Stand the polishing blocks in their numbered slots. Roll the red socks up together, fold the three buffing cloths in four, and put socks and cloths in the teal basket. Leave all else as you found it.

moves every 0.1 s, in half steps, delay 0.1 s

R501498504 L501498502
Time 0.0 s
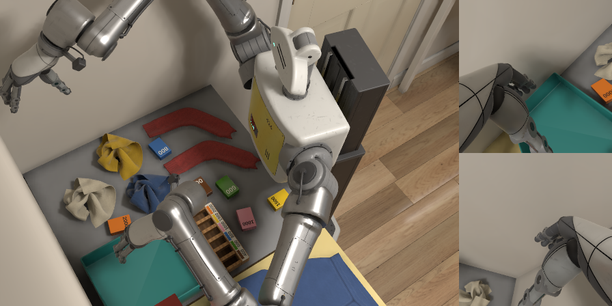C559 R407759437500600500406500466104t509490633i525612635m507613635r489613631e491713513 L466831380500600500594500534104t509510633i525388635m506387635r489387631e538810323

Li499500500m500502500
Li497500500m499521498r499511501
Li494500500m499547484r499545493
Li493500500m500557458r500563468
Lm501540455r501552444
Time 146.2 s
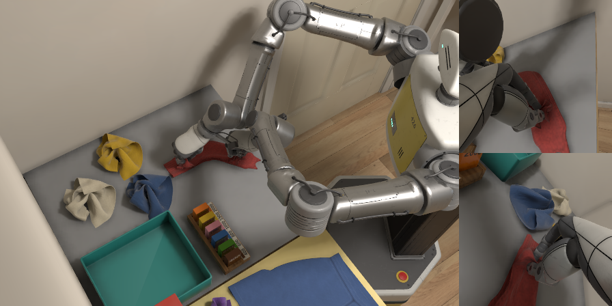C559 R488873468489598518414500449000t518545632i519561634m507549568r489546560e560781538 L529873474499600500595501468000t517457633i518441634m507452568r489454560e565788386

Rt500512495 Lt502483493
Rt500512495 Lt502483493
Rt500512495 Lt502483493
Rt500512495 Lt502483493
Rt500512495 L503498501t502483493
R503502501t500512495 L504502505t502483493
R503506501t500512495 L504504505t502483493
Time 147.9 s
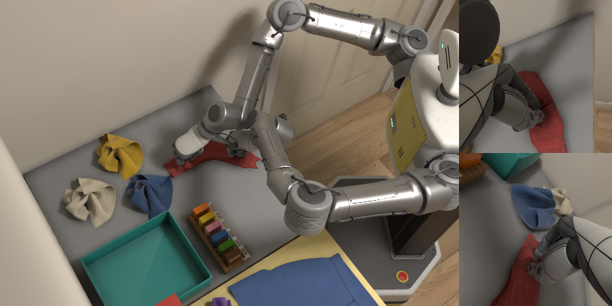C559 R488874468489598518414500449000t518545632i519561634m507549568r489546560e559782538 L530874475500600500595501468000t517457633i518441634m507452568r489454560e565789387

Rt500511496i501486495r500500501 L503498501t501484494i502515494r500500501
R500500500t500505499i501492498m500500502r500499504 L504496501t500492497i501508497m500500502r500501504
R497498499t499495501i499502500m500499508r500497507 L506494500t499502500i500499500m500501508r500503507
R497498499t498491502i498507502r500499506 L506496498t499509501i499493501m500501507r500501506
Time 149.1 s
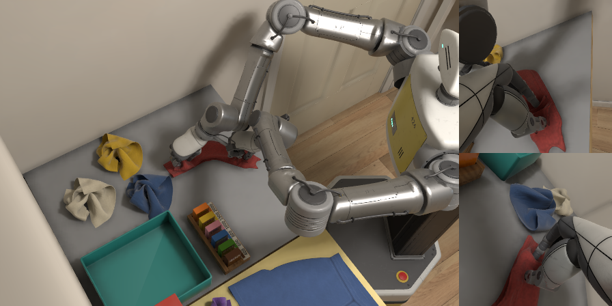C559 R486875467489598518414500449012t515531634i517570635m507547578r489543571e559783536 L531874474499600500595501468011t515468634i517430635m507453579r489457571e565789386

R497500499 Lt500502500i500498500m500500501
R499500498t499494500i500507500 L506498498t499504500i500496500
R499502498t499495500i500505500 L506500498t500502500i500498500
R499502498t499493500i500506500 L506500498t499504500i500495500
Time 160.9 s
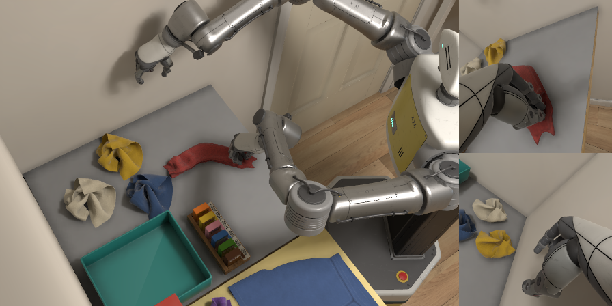C559 R464809497494599512408500461034t513516634i516586636m507547580r489543572e569758543 L534875473500600500597500475000t517456635i525443636m506443635r489443631e565789387

Lt501494500i500505499m500505500r500505500
Lt501495499i499502499m501500500
Lt501490496i498505498m500502499
Lt502484494i498509497m499504498
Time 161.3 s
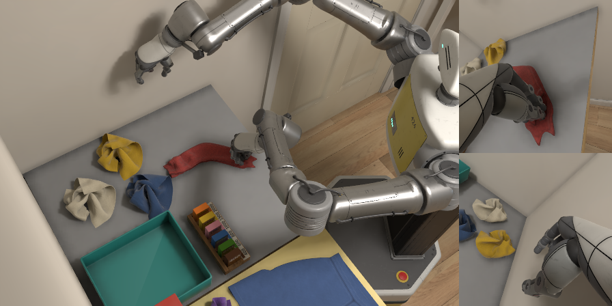C559 R464809497494599512408500461034t513516634i516586636m507547580r489543572e569758543 L534875474500600500597500475000t518455636i525445636m507446635r489449632e565789387

Lt502483493i498511496m499505498
Lt502483494
Lt502483494
Lt502483494i496510496
Lt502483494
Lt502484494
L500498500499500498500t502483494
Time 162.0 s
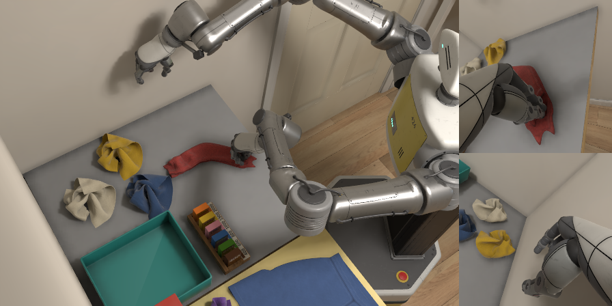C559 R464809497494599512408500461034t513516634i516586636m507547580r489543572e569758543 L534875474500600500597500475000t518453635i526446636m506447635r489449631e565789387

L498492501498500494500t502483494
L496488501496498489500t502483494
L496484501495498485500t502484494
L496480501495500485500t502484494
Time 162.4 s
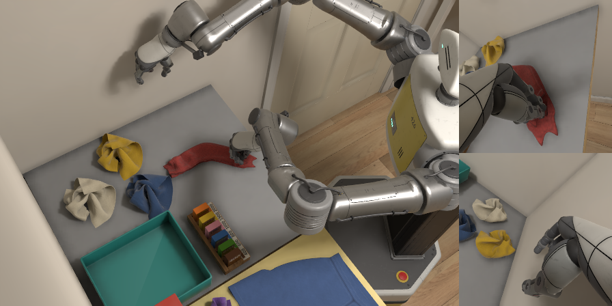C559 R464809497494599512408500461034t513516634i516586636m507547580r489543572e569758543 L533874474506600498597494476000t518453635i526445636m506447635r489449631e565788387

L494480502495500485500t502484494
L496484501496500489500t502484494
L498488501499500492500t502484494
Lt502484494
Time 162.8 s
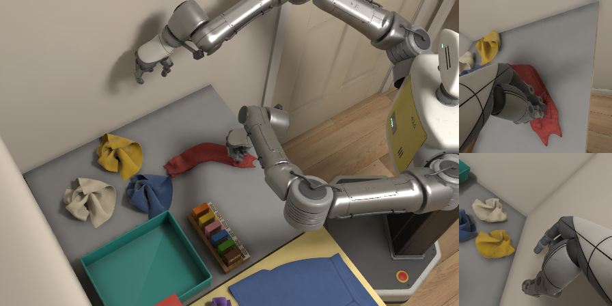C559 R464809497494599512408500461034t513516634i516586636m507547580r489543572e569758543 L533870474515599495596484476000t518453635i526445636m506447635r489449631e565787389

Lt500501499i499500499m500498500r500496500
L503498501
Lt500501499
Lt501496498i499503499m500501500
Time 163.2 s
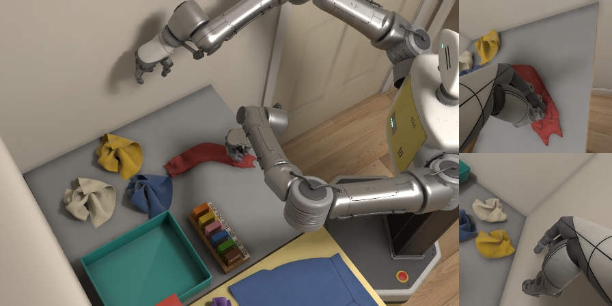C559 R464809497494599512408500461034t513516634i516586636m507547580r489543572e569758543 L532870474516599496596483476000t518455634i525444636m506446635r489446631e565787389

hold
Lt501497499i500502499m500499500r500498500
L506498498502500506500t499505500i500495500m501493501r500492500
L508500497501500510500t498513501i501487501m500491500r500488500
L509500497503500516500t498514500i501486500m500485500r500491499
L509500497504500518500i499491500m500489500r500491500
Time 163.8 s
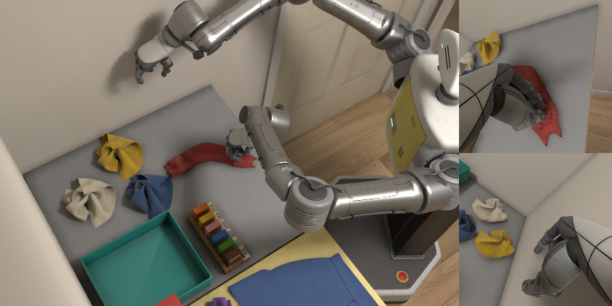C559 R464809497494599512408500461034t513516634i516586636m507547580r489543572e569758543 L533870474513599497596487476004t517459634i525439636m507440635r489438631e565786388

L511500496504500518500
L511500496504502518500i499499500
L509502497504502518500
L509502497504500518500
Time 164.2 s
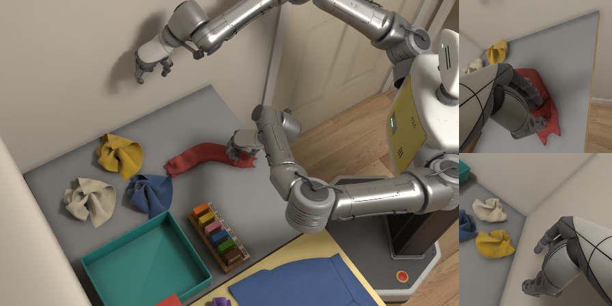C559 R464809497494599512408500461034t513516634i516586636m507547580r489543572e569758543 L534870473501600499597499475023t515469634i525430636m507429635r489429631e565785387

L511502496504500518500
L510500499503500516500
L508498499504500511500
L504498501503500508500e499498504
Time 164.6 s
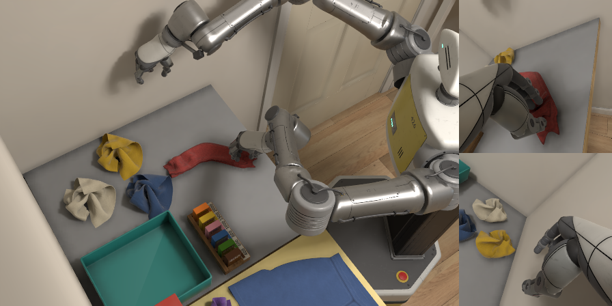C559 R464809497494599512408500461034t513516634i516586636m507547580r489543572e569758543 L535871473488599502596512475023t515469634i525429636m507429635r489429631e565786386

L504498499e500498500
hold
hold
hold
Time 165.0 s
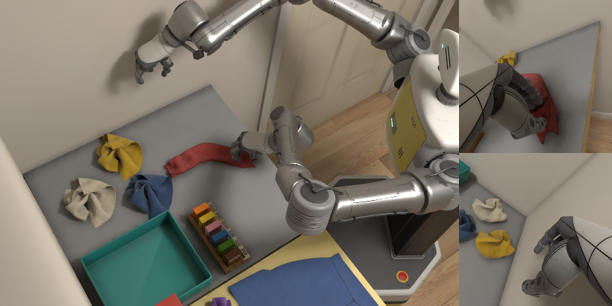C559 R464809497494599512408500461034t513516634i516586636m507547580r489543572e569758543 L535871473485599504596515475024t515469634i525429636m507429635r489429631e565786386

hold
L503506501
L503514501
L502518499501500502500
L500514500
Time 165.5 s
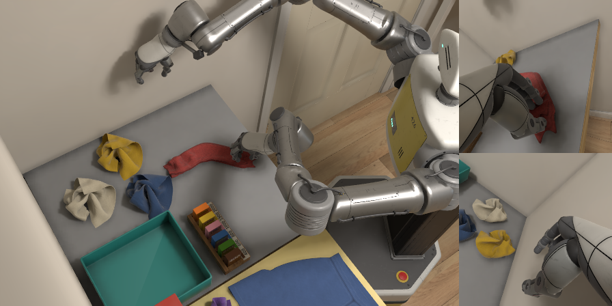C559 R464809497494599512408500461034t513516634i516586636m507547580r489543572e569758543 L536872473485599503596515475024t515469634i525429636m507429635r489429631e565787387

L502508499
L502502499
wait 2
L502500499
L502502499
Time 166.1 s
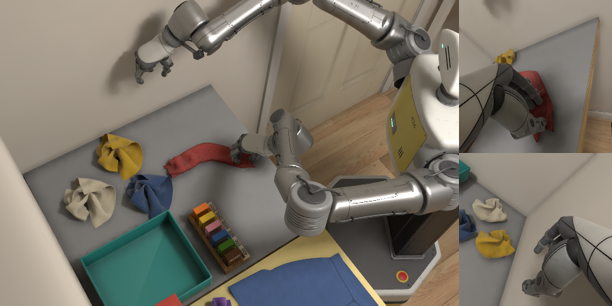C559 R464809497494599512408500461034t513516634i516586636m507547580r489543572e569758543 L535874473485599504596516475023t515469634i525429636m507429635r489429631e565789387

L502502499
L500502500
Lt500501501
L502504499
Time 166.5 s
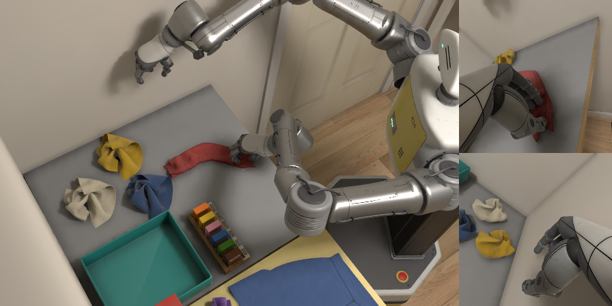C559 R464809497494599512408500461034t513516634i516586636m507547580r489543572e569758543 L535875473485599504596516475023t515469634i525429636m507429635r489429631e565789387

L502504499
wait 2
Lt500502500
Lt500503500
hold
Lt499500500i500502500r500503500
L500502500t500495499i500504499m500501500r500506500
L498502501t500499501i500503500m500503500r500502500
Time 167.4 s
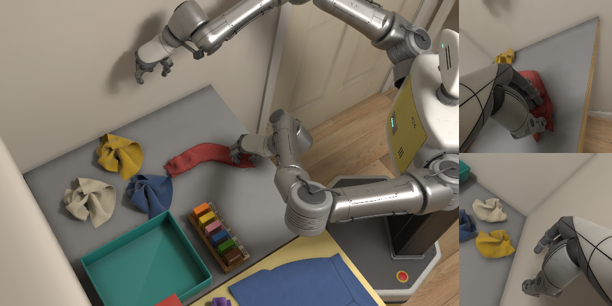C559 R464809497494599512408500461034t513516634i516586636m507547580r489543572e568758543 L535875473485599504596516475023t515469634i525430636m507429635r489430631e565789387

L496502501t499500500i500501500m500501500r500502500
Lt500497499i500503499m500501499r500503500
L498502501t500500501i500501500m500502500r500501500
Lt500499501i500502500m500504500r500501500
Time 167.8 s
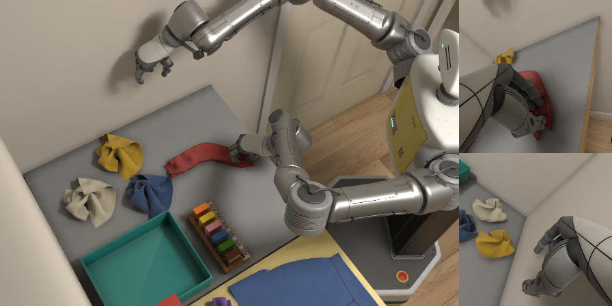C559 R464809497494599512408500461034t513516634i516586636m507547580r489543572e568758543 L535875473485599504596516475017t516465633i525433635m507431635r489434631e565790387

L498500501t500499501
L498502501t500497499i500503499m500501500r500504500
L498502501t501491497i499506498m500502499r500505500
L498504501t501488496i499508498m500503499
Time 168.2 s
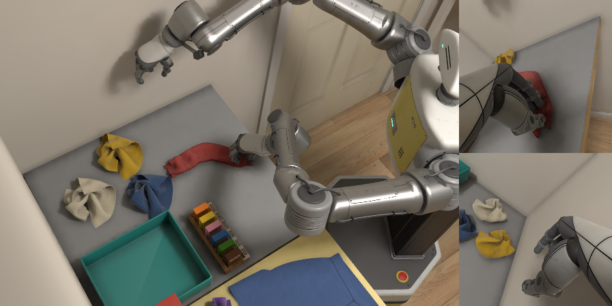C559 R464809497494599512408500461034t513516634i516586636m507547580r489543572e568758543 L534875474485599504596516475011t516463634i525436635m507435635r489436631e565790387

Lt500490497
Lt500494498i500503499
L502502499t500494498i500504499r500501500
Lt500494498m500501500
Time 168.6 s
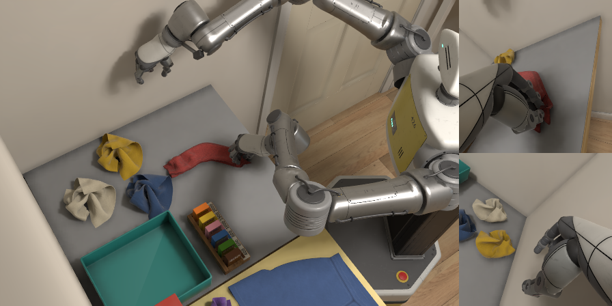C559 R464809497494599512408500461034t513516634i516586636m507547580r489543572e569758543 L533875474485599504596516475001t518456632i524440634m507437634r489440631e565790387

Lt500494498
L502504499t500494498m500501500r500501500
Lt500494498
Lt500494498m500501500
Lt500493498
Lt500493498i499505499
Lt500493498m500501500
Lt500493498m500502500r500501500
Lt500492498i499506498
Lt500492498r500502500
Lt500492497m500502499
Lt500492497i499507498
Lt500492497r500501500
Lt500492497
Lt500492497
Lt500491497m500502500
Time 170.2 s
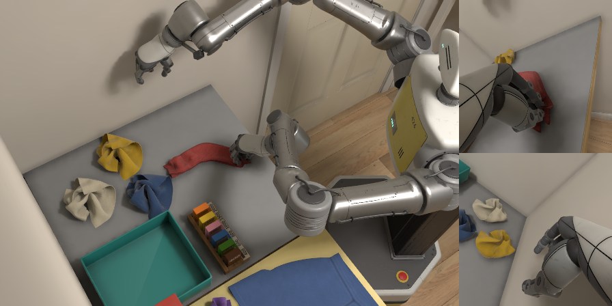C559 R464809497494599512408500461034t513516634i516586636m507547580r489543572e568758543 L533875474484599504596516475000t518455633i525440635m507441634r489444631e565790387

Lt500491497
Lt500491497
Lt500491497i499508498r500501500
Lt500491497
L500504500499498496500t500491497i499508497
L500502500497498492500t501490497m499502500r500501500
L498498501496500489500t501490497
L496494501495500485500t501490496
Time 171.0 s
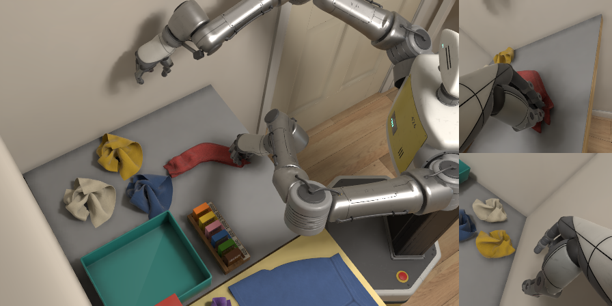C559 R464809497494599512408500461034t513516634i516586636m507547580r489543572e568758543 L533875474487599503596513476000t518455633i525441635m506442634r489445631e565790387

L494490502496500480500t501490496i498509497m500502499
L494486502495500479500t500490496
L494484502495500479500t500490496
L494486502496500480500t501490497
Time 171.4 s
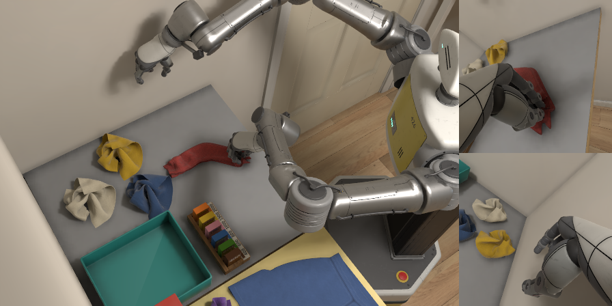C559 R464809497494599512408500461034t513516634i516586636m507547580r489543572e569758543 L532873474501600499597499476000t518455633i525441636m506442634r489445631e565787388

L495486504497500480500t501490497
L494486502497500480500t501490497r500501500
L496488501496500482500t501490496
L498492501496500487500t501490496m500502499
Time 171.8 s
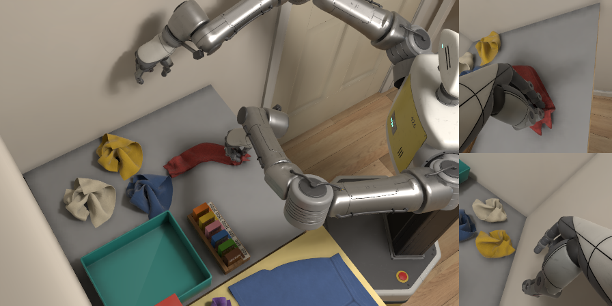C559 R464809497494599512408500461034t513516634i516586636m507547580r489543572e569758543 L531871474515599496596484476000t518454633i525440636m506442634r489446632e565786389

L498494501497500492500t501490496
L500496500t501490496
Lt501490496
Lt501490496
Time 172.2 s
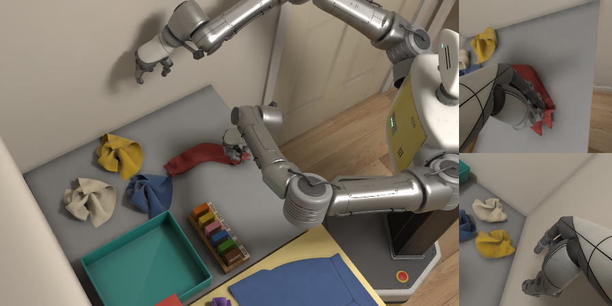C559 R464809497494599512408500461034t513516634i516586636m507547580r489543572e569758543 L531870474520598495595479476000t518454633i525440636m506442634r489446631e564786391

Lt501490496
Lt501489496
Lt501489496
L500498500499500496500t501489496
L498498501499500492500t501490496
L496496501497500486500t501490496
L494496500496500482500t501489496
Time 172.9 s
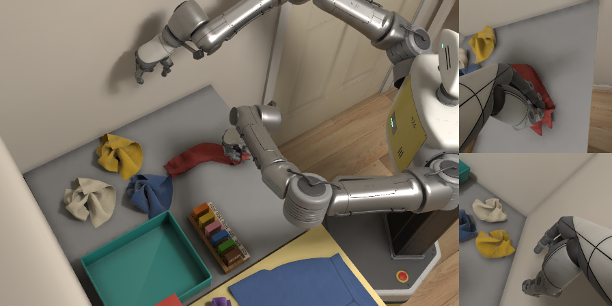C559 R464809497494599512408500461034t513516634i516586636m507547580r489543572e569758543 L531870475523597494594476476000t518454633i525440636m506442634r489446631e564787391

L492496501495500479500t501489496
L492498501494500477500t501489496
L492498503494500477500t501489496
L492498503495500479500t501490496
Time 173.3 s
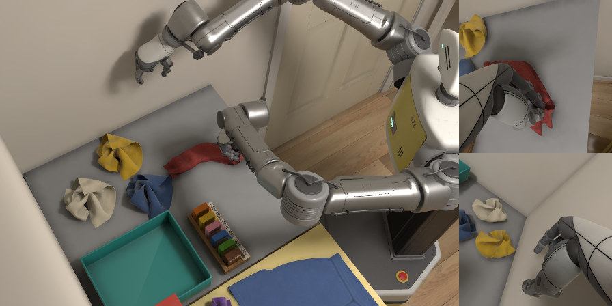C559 R464809497494599512408500461034t513516634i516586636m507547580r489543572e569758543 L530869474537592491590462478000t518454633i525441636m506442634r489446631e563790394

L492498503495500479500t501490496
L494498502495500479500t501489496
L492498501495500479500t501489496
L488500502495500479500t501489496
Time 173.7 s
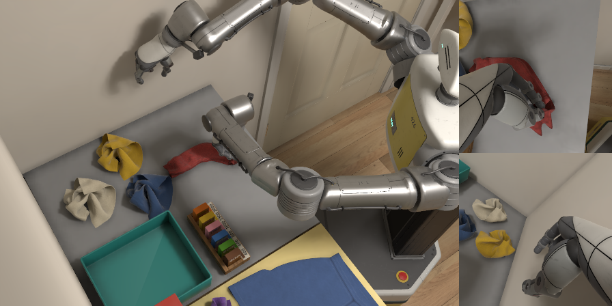C559 R464809497494599512408500461034t513516634i516586636m507547580r489543572e569758544 L528869475551585487582447479000t518454633i525441636m506442634r489446631e562794399

L484502503495502479500t501489496
L484504503496500480500t501489496
L484504503496500482500t501490496
L486504503495500485500t501490496
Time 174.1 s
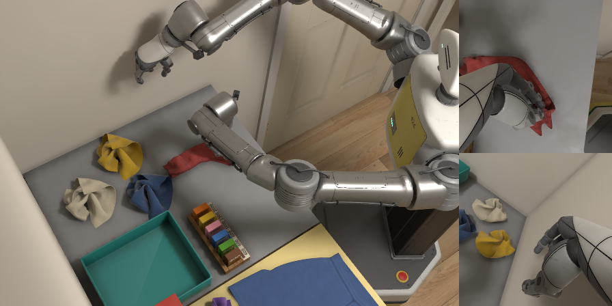C559 R464809497494599512408500461034t513516634i516586636m507547580r489543572e569758544 L525869476564575484573434481000t518454633i525440636m506442634r489446631e561799408

L487506504496500489500t501489496
L489506504t501489496
L490508501t501489496
L492508501t501489496
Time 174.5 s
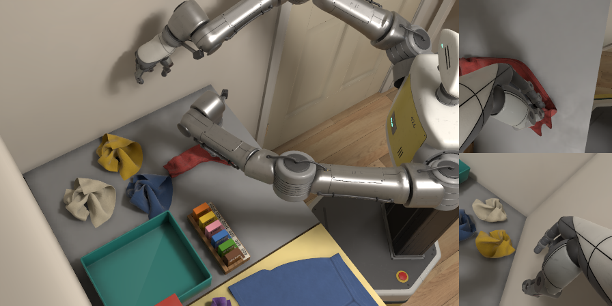C559 R464809497494599512408500461034t513516634i516586636m507547580r489543572e569758544 L522870477570569483567428483000t518454633i525441636m506442634r489446631e561803416

L492506501t501490496
L494504500t501490496
L498502501t501489496
Lt501489496
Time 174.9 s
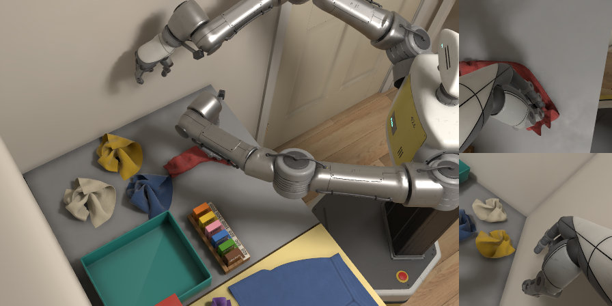C559 R464809497494599512408500461034t513516634i516586636m507547580r489543572e569758544 L520872477570569483567428483000t518454633i525441636m506442634r489446631e561804419

Lt501489496
Lt501490496
Lt501490496
Lt501489496
Lt501489496
Lt500491497
Lt500497498i499504498m500498500r500496500
L503496497t499506500i499497499m500494501r500491500
L503494497t498510501i500494499m500492501
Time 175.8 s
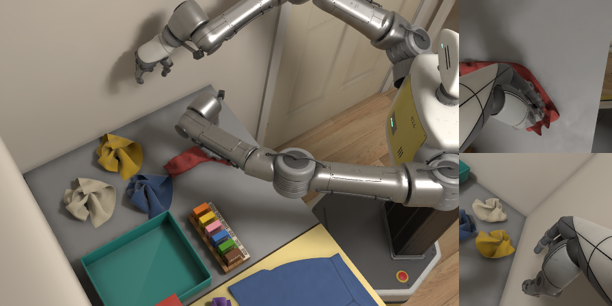C559 R464809497494599512408500461034t513516634i516586636m507547580r489543572e569758544 L520872477570569483567428483000t518455633i525440636m506442634r489445631e561804419

L502494499t498510501i500493500m500494501r500491500
Lt499506501i500496501r500495500
Lt500502501m500498501
hold
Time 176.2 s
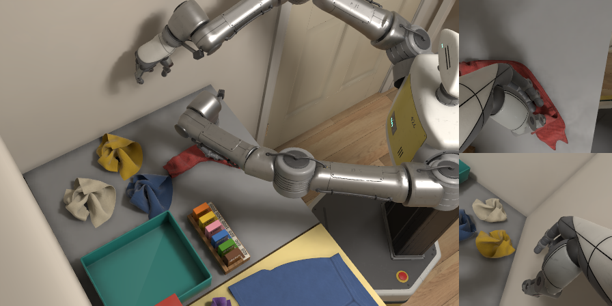C559 R464809497494599512408500461034t513516634i516586636m507547580r489543572e569758544 L520872477570569483567428483014t516465634i525434635m506435635r489434631e561804419

Lm501498501
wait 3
L499496498
L494494500
L488492502
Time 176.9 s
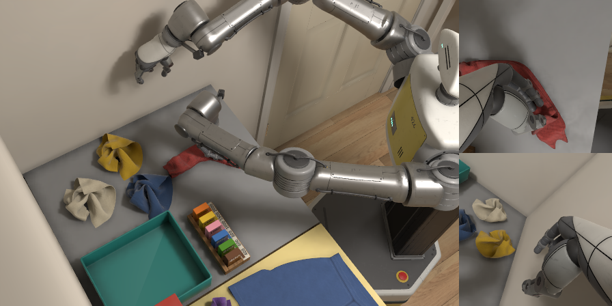C559 R464809497494599512408500461034t513516634i516586636m507547580r489543572e569758544 L520871477570569483567428483015t516465635i525434636m507434635r489434631e561804419

L487490504m499499500
L487484504501500504500m499500500
L488480502503500509500m500501500
L492474501504500520500
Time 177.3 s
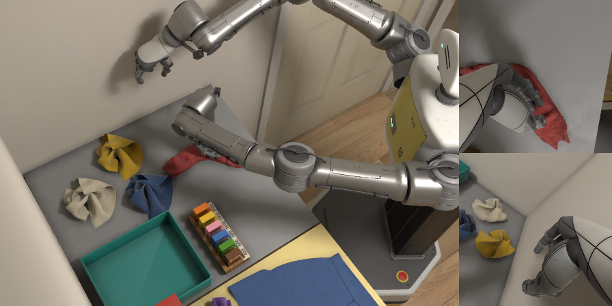C559 R464809497494599512408500461034t513516634i516586636m507547580r489543572e569758544 L516870478569570483568428483015t516465635i525434636m506433636r489434631e561804423

L496468499506500530500
L497464499508500535500
L499464498510500535500
L506468498509500533500
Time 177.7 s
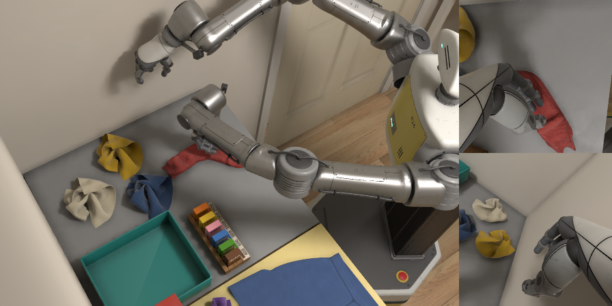C559 R464809497494599512408500461034t513516634i516586636m507547580r489543572e569758544 L514865478555582485580443480015t516465635i525434636m507434636r489434631e561796414

L511472496509500533500
L520478496510500535500
L525482494510500535500
L529484492509500533500
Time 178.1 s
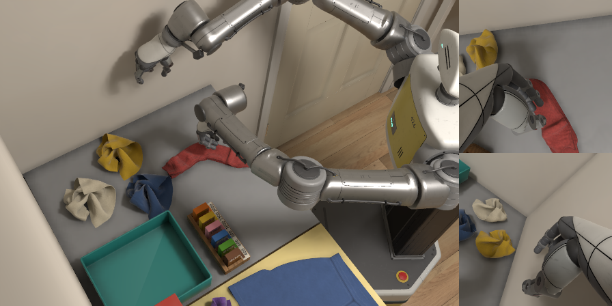C559 R464809497495599512408500461034t513516634i516586636m507547580r489543572e569758544 L515860478534594491591465477015t516465635i525434636m507434636r489434631e562787401

L531486492509500533500e515458463
L533488491509500533500
L533488491507500534500
L533488491507500534500
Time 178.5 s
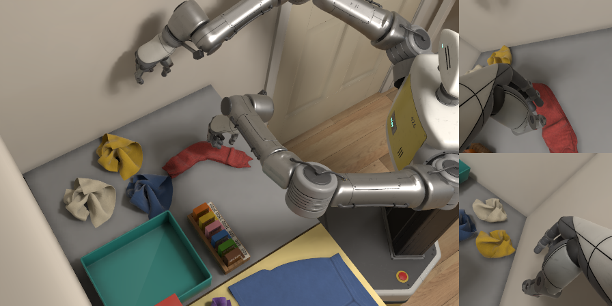C559 R464809497495599512408500461034t513516634i516586636m507547580r489543572e569758543 L519857477510599498596490476015t516465635i525434636m507434636r489434631e566777393

L532488494509500533500
L525492494506500525500
L520494496504500518500
L509496497501500510500
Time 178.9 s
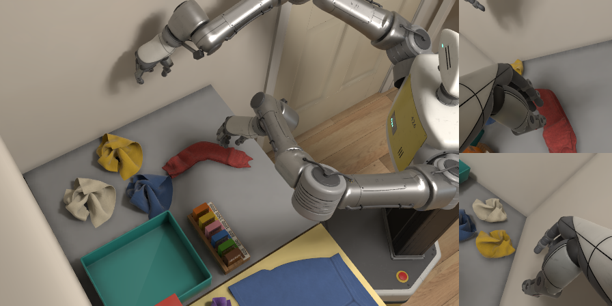C559 R464809497494599512408500461034t513516634i516586636m507547580r489543572e569758543 L524855476488599504596513475015t516465635i525434636m507434636r489434631e568772389

hold
hold
R517498488500496500500
R533500472499490498500
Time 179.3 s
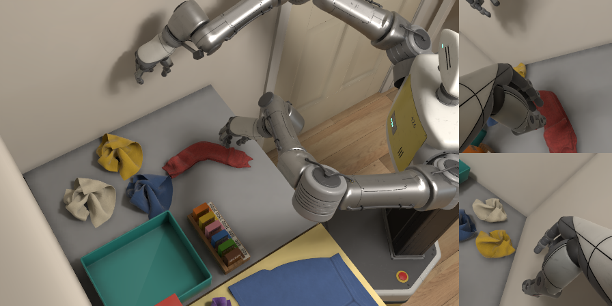C559 R464809497494599512408500461034t513516634i516586636m507547580r489543572e569758543 L525855476483598504595517475015t516465635i525434636m507434636r489434631e568772388

R552500455499484498500
R562502445497482499500
R566502440497480499500e511484509
R566504440497478497500e508488504
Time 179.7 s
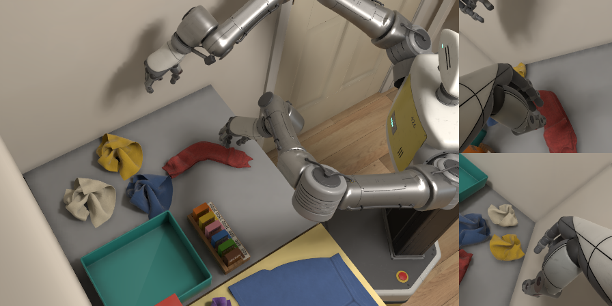C559 R473809489494599511412500453034t513516634i516586636m507547580r489543572e571755547 L525855476483598504595517475015t516465635i525434636m507434636r489434631e568772389

R568506439497478497500e505490503
R564504440497480497500e504494501
R554502452497484497500
R539502466497488497500
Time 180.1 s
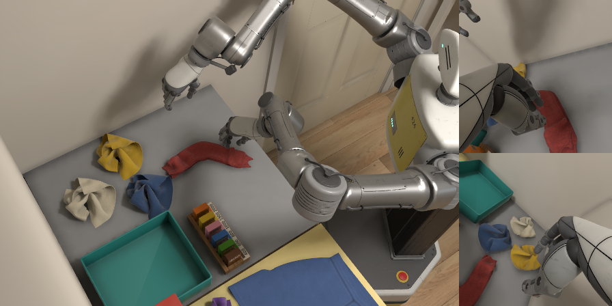C559 R486811476494599509420500440034t513516634i516586636m507547580r489543572e573751548 L525855475483599504595517475015t516465635i525434636m507434636r489434631e568772388

R521500482
hold
hold
hold
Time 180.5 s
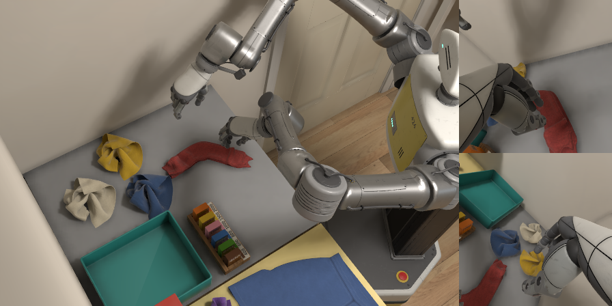C559 R490811472495600507423500436034t513516634i516586636m507547580r489543572e574750549 L525855475483599504595517475015t516465635i525434636m507434636r489434631e568772389

B500503496
B501513483
B503527465
B506539448
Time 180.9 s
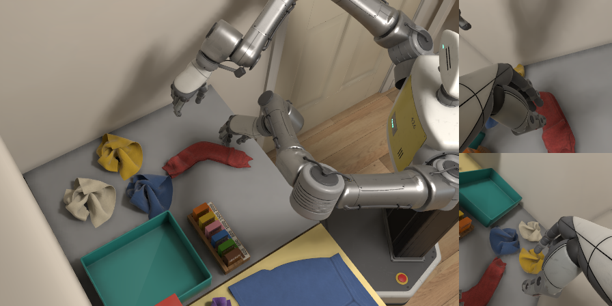C559 R490811475495600507421500438034t513516634i516586636m507547580r489543572e575751548 L525855478483599504595517473015t516465635i525434636m507434636r489434631e567772389

B507547438
B507550434
B507548436
B506541445
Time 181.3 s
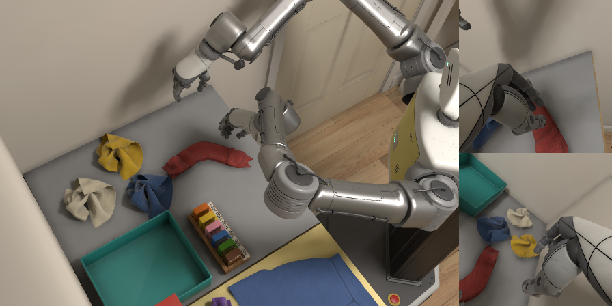C559 R491811487496600508412501453034t513516634i516586636m507547580r489543572e587751546 L526855484485599508588517457015t516465635i525434636m507434636r489434631e552772390

B504530460
B502515479
hold
hold
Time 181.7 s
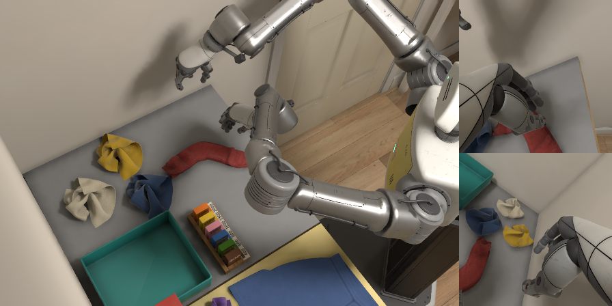C559 R492811495497600508408501462034t513516634i516586636m507547580r489543572e595751544 L526855488485599509584517448015t516465635i525434636m507434636r489434631e542772393

hold
hold
hold
Rt500501500i500502500
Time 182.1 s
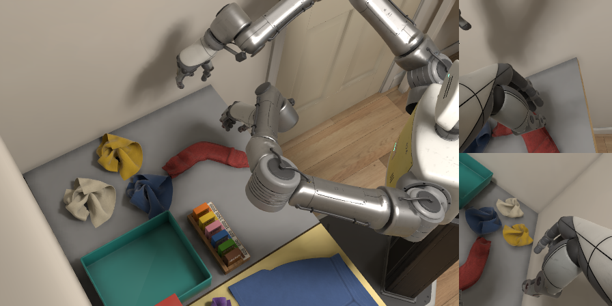C559 R493811496497600508408500462034t513516634i516586636m507547580r489543572e595751544 L527855489485599509584517448015t516465635i525434636m507434636r489434631e542772393

Rt502515501i500516499m499500510r500500503
Rt508544496i504534494m498518541r499502524
Rt513569481i507554479m497570553r496537555
Rt514569469i509547474m499606523r493594542
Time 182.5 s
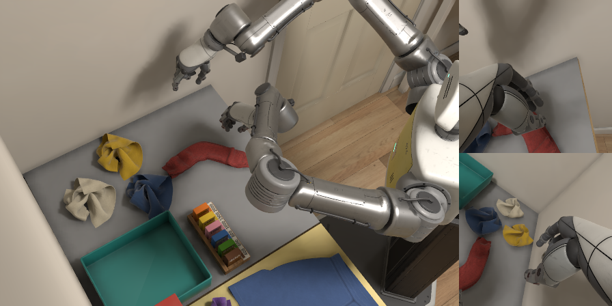C559 R492811496497600508408500462023t518545634i519612632m505555611r489543589e595751544 L527855489485599509584517448015t516465635i525434636m507434636r489434631e542772393

Rt510547470i509530479m500596485r493603508
Rt505521483m501550474
Rt501503497i503504496m500511491
Rt499497502i501495504m500482513
